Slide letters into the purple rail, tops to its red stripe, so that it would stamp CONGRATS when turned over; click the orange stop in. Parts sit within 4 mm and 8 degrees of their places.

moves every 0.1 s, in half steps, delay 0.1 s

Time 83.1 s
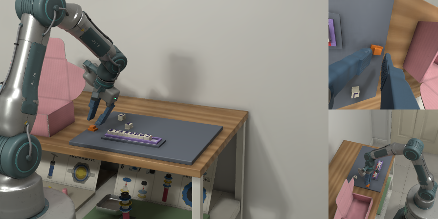C520 R437670698464591522422458546025e419557618

R496514502500504500500
R495518503500506500500
R494520500
R498516499
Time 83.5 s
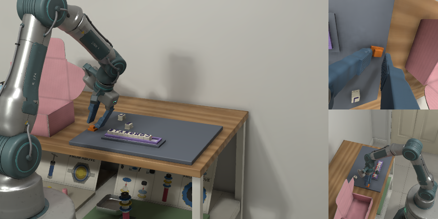C520 R437673699465591522424458549025e420557620

R500510497
R500504497
hold
hold
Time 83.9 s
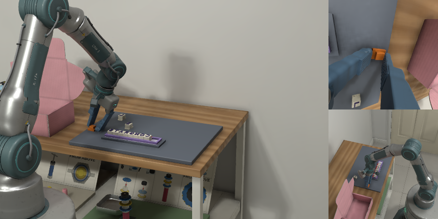C520 R437676699465591523424458549025e421558621

R498498499501500498488
hold
hold
hold
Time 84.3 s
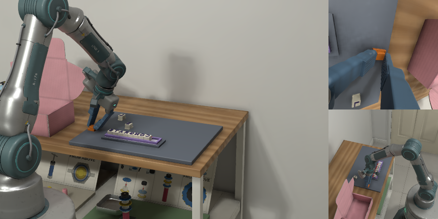C520 R437676699465591523423458549015e420558621

R498492499
R498482499
R500466497
R503448497500502500500
